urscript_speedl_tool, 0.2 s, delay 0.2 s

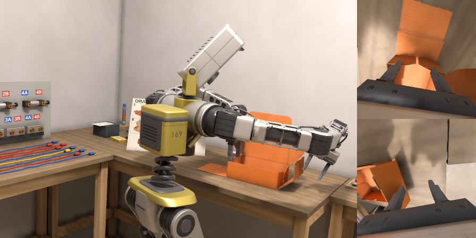R 586 449 1533, -29 94 19, 78 34 -52, 60. L 288 454 1724, 1 100 1, 55 -1 84, 76. Base. Camera 538, 1 17 99, 100 -7 0

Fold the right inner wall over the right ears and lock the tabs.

speedl(in_tool([0.002, -0.040, 0.023, 0.09, 0.03, -0.01]), a=5) # right
rq_move(92) # right
speedl(in_tool([0.000, 0.000, 0.000, 0.00, 0.00, 0.00]), a=5) # left
rq_move(79) # left
set_base([0.000, 0.000, 0.00])
